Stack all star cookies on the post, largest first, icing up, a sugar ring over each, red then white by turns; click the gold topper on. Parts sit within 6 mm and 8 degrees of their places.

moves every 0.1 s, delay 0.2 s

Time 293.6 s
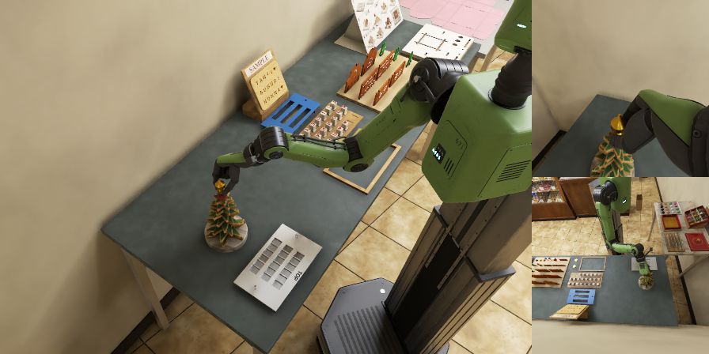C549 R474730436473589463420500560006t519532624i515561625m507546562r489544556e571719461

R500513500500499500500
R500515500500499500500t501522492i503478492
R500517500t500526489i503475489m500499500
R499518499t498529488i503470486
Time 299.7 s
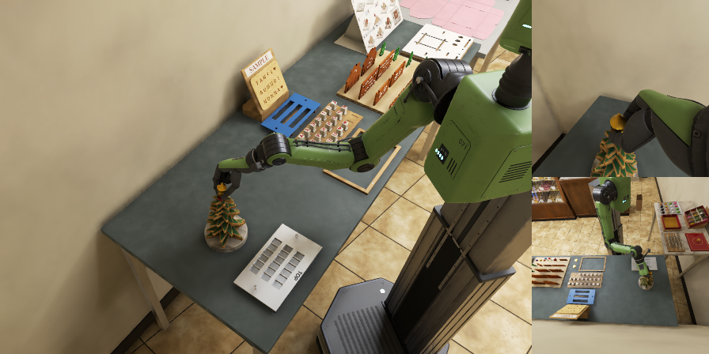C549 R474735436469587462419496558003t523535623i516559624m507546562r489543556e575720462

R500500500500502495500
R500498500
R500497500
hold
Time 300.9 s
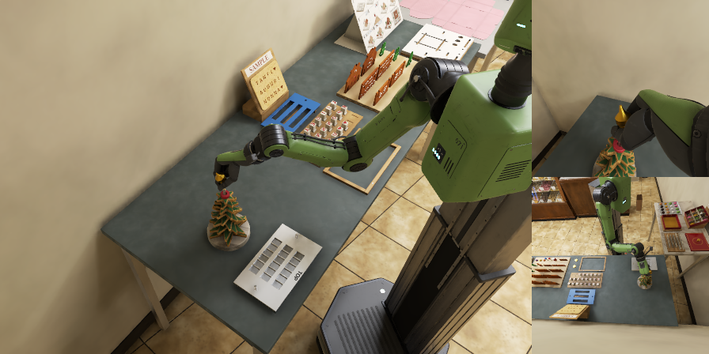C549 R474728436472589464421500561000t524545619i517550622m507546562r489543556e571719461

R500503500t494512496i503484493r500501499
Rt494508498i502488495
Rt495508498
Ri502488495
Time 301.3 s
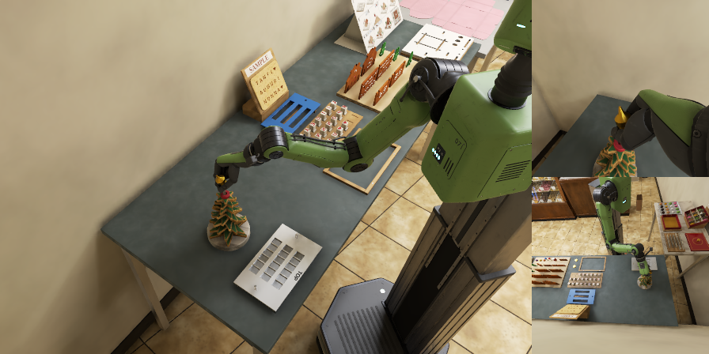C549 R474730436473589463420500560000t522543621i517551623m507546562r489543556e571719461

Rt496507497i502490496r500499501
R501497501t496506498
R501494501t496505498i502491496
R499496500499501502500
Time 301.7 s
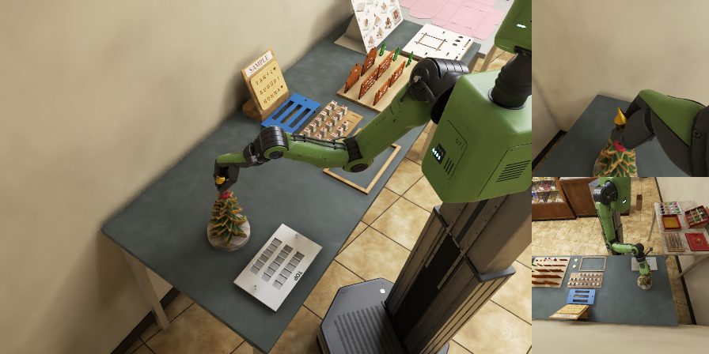C549 R474730436473589463420500560000t521542622i517552624m507546562r489544555e571719461

R498499499498501503500
R498502499497501505500t497506498
R498502499496501506500t497508497i501490496
R499502499495501507500
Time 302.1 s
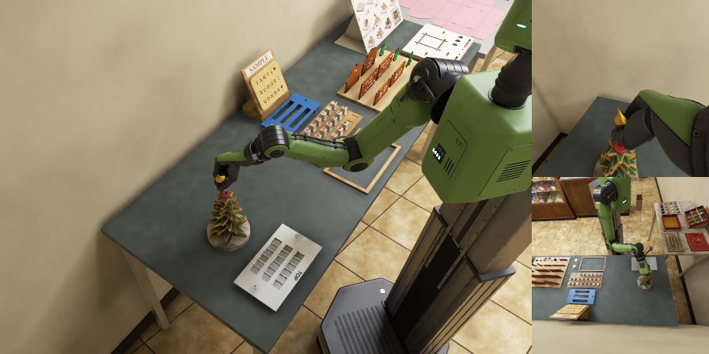C549 R474728436469587462421499561000t521542622i517551623m507546562r489543556e572719461

R499501499494502508500
R500501499493501508500
R500501499493501509500t497507498
R500501499493501509500
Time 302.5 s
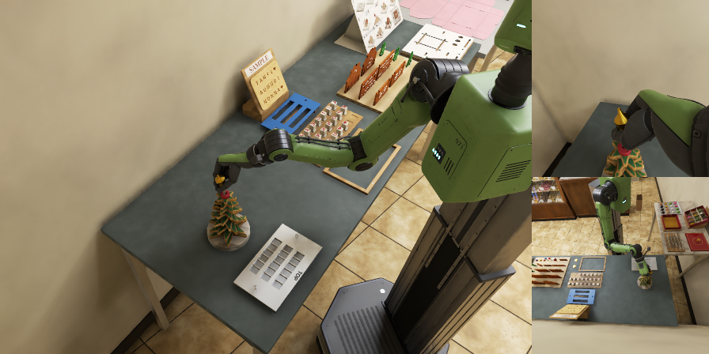C549 R473729435461581457422496563000t521542622i517552624m507546562r489543556e576720463

R501501498494500507500
R502500498494500506500t498506498i502491497
R502499498494500506500
R502499499495500505500t498505498
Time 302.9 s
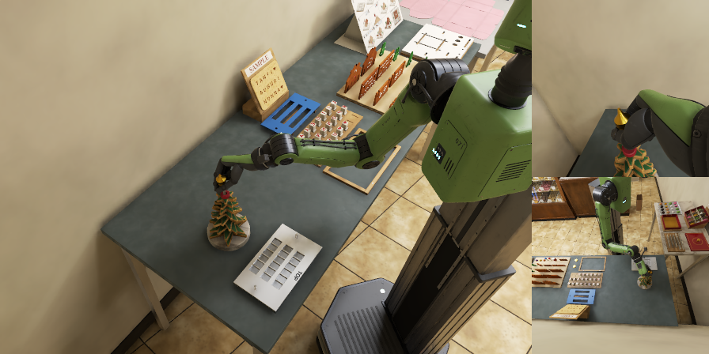C549 R473729434451571450424493564000t521542622i517552624m507546562r489543556e582721466

R502499499497500504500i501492497
Rt497504499i500493497
Rt498504499i500494498
R500500499500500500500
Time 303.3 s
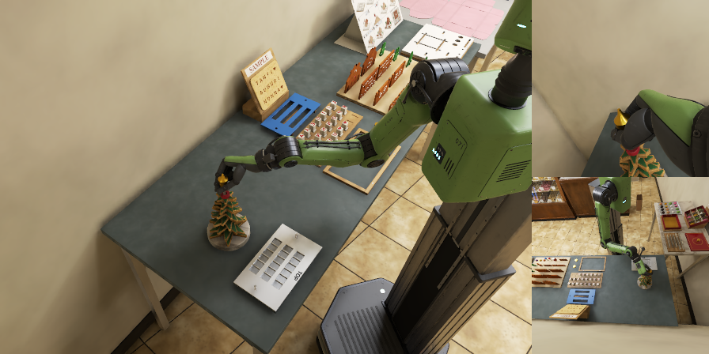C549 R473728434446564445424492565000t521541622i518552624m507546562r489543556e585722468

Ri501495498
hold
Rt498503499i500496498
R501502500
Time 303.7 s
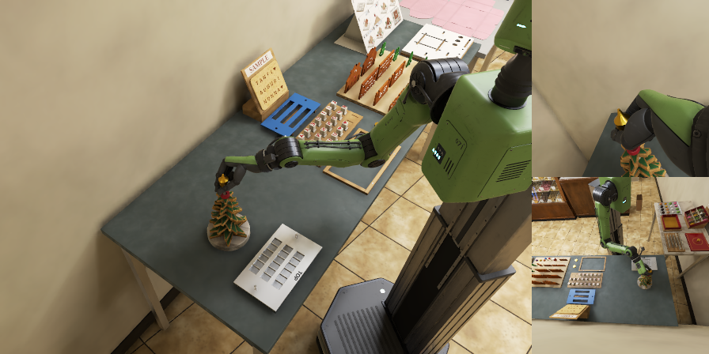C549 R473728433446563444424492564000t521541623i517552624m507546562r489543556e585722468

R501504500499500500500
R501506500t499505499i501494498
R500506500
R500506500i501493498
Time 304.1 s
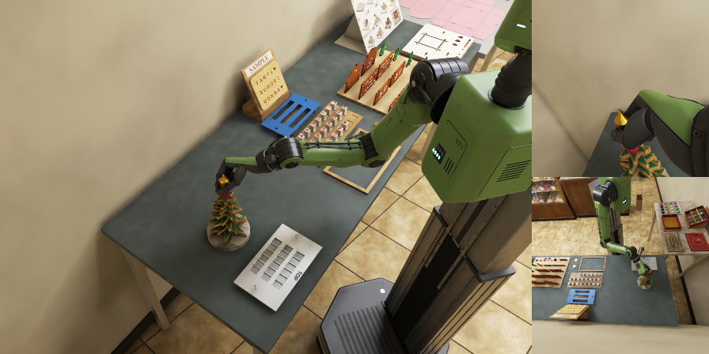C549 R474729433446563444424492565000t521541622i517552624m507546562r489543556e586722468

R500505500i501494498
R500504500t499504499
R500504500t498503499i500496499
R500503500t498502499i501497499m500499501
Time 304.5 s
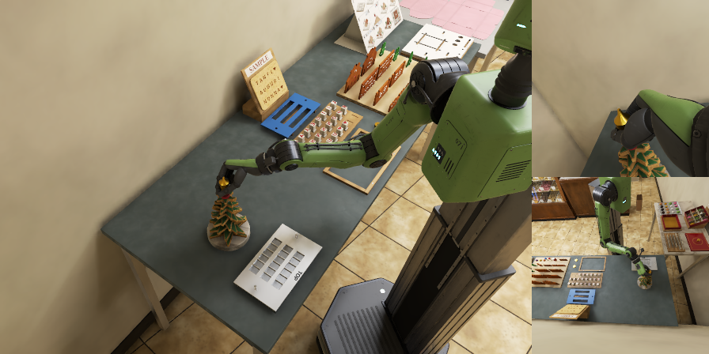C549 R474732434446563444424493564000t521541623i517552624m507546562r489543556e587722468

R500503500500499501500t497501499i500498499r500500501
R500503499t497501500i500498499m499499502r500499502
Rt498501500m499499503
R500502500t500504499i501496499
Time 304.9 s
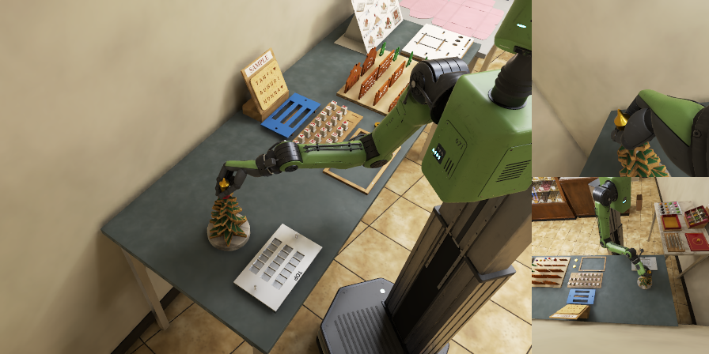C549 R473733434446562443423492564000t520540623i517552624m507545563r489543556e587722468

Rt502506498i501494498m500500501
R500502500t502507498i501493498m500501499r500501499
Rm500501498
Rt501505498i501495498r500501498
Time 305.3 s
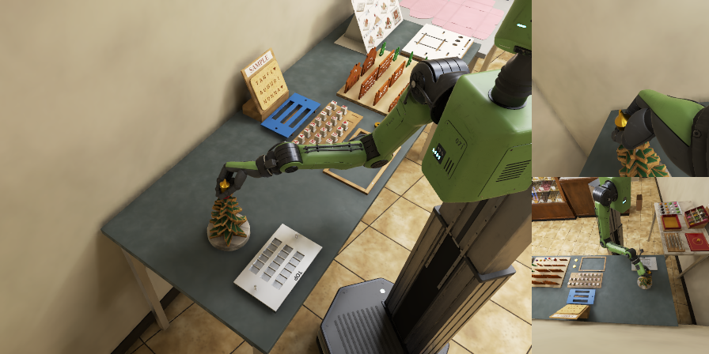C549 R473734434446562443423492564000t520540623i517553625m506544565r489542558e587722468

Rt498502499i500497499
Rt497500500i500499500m500499501r500499501
Rm500499503r500499503
R500501500t499501500
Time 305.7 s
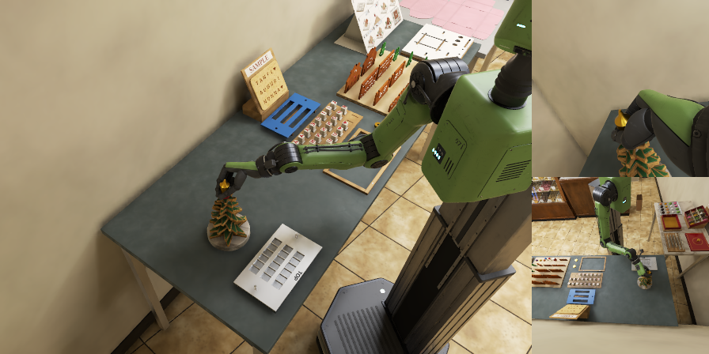C549 R473734433446562443423492564000t519540623i517553625m506545563r489543556e587722468

R500502500t500501500m500500503r500499502
R500502500
hold
Rm500500502r500500501
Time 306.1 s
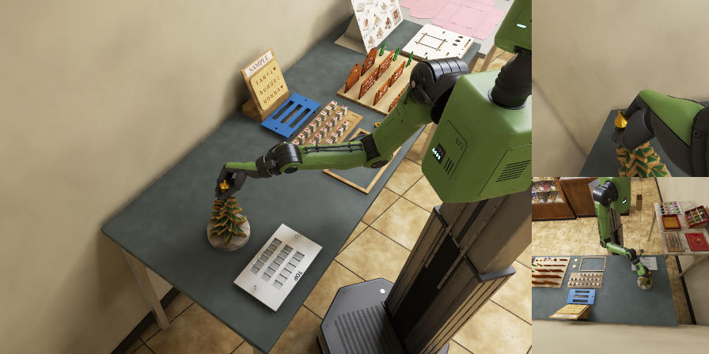C549 R473734434446562443423492564000t518539624i516554625m506544566r489542559e588722468

Rt499500500i500498499m500500503
Ri500499499r501500502
Rt498499500m500500504
Rt499500500i500499500m500500502r500500501
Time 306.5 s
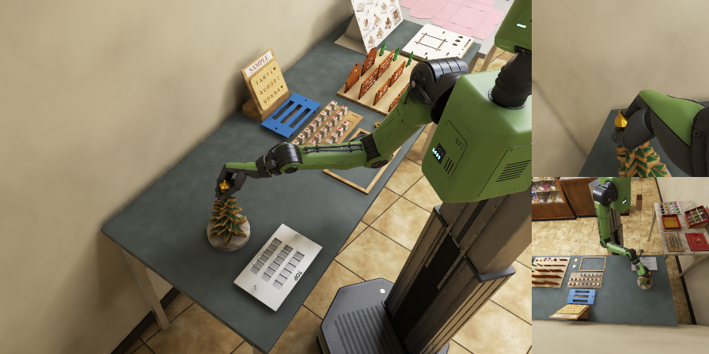C549 R474734434446562443423492564000t517538624i516554625m506544567r490541560e588722468

R499501500t501500500i500500501m500500499r499500499
Rt501499500i500501500
R499500499t501498500i500502500
Rt500496500i500503499
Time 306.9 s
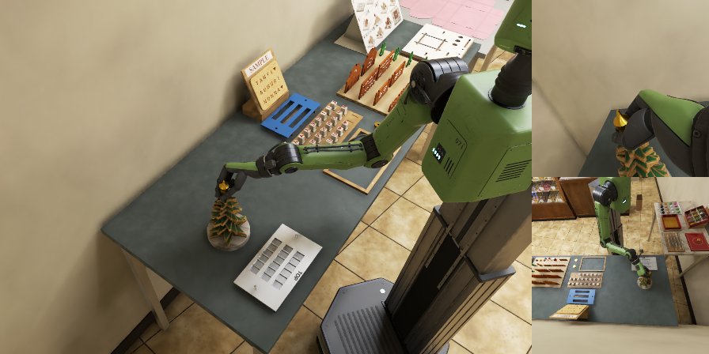C549 R473735434446562443423492564000t517537624i516556626m506544567r490541561e588722468

Rt500492500i499510500m500500502r500500501
Rt499484500i499517500m500499506r501499503
Rt498487500m500500507r501499504
Rm500500508r501499504
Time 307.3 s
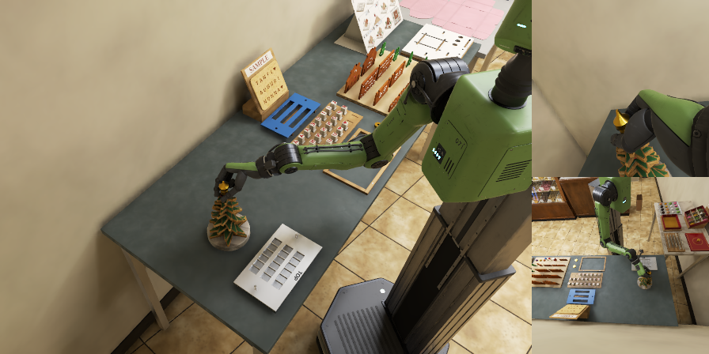C549 R473735434446562443423492564006t518532624i516561625m506544567r489541561e588723467

Rm500500506r500500503
Rt499498500m500501506
Rm499501506
R498502498
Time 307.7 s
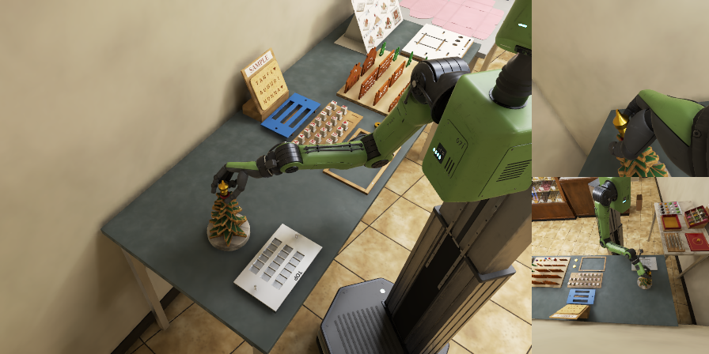C549 R474734434446562443423492564022t516521624i515573625m506543573r490540565e588722468

hold
Rm500501502
hold
hold
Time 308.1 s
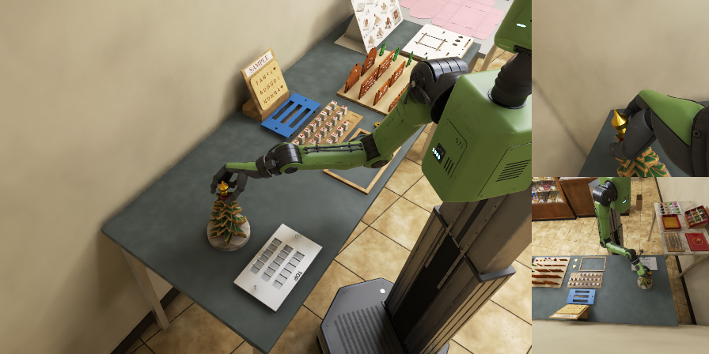C549 R474735434446562443423492564024t515520624i515574625m506544577r490540566e588723468

R501500500m500500501
R502499502m501500500
R504498504
R504497505501501499500m500500499
R504494505504501496500m500499497
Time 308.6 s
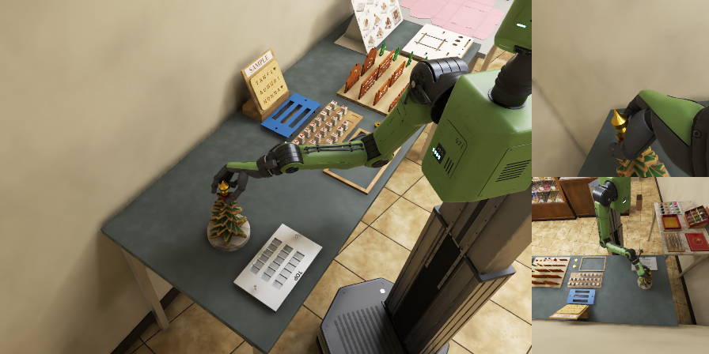C549 R474735434446562443423492564024t515520624i515574625m506544577r490540566e588722468

R503490504507501492500
R501488502510501489500
R499487499512500487500
R498486498513498487500
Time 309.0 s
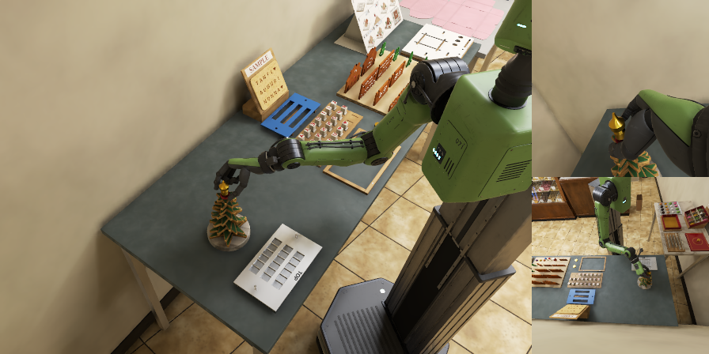C549 R476732436449568448424493564024t515520624i515574625m507544575r490540566e587722470

R498486499514496486500
R499487499513494487500
R498487499513493488500
R498489499512492489500
